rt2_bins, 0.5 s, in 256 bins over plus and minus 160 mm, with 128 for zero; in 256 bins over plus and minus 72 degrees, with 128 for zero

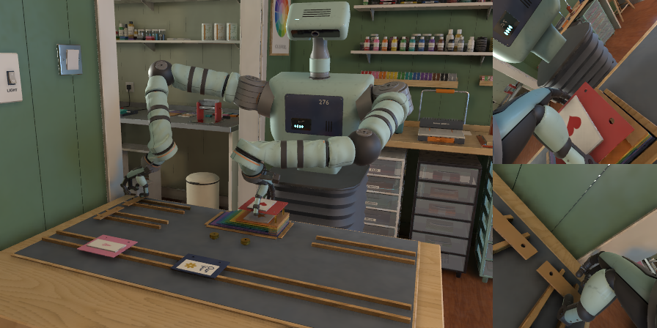R 370 -512 811, 0 -3 -100, 1 -100 3, 21, tips 13 16 90, 14 63 91, 5 36 62. L 381 -62 849, -4 -3 -100, 100 1 -4, 81, tips 12 21 97, 18 -100 98, 3 -99 100. Base. Camera 1478 342 1267, -89 -37 -24, -39 92 2

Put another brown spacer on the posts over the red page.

0 128 128 128 128 128 128 189 128 128 128 128 128 128 128 128 128 128 131 122 129 128 128 0 128 128 128 128 128 128 128 128 128 128 128 128
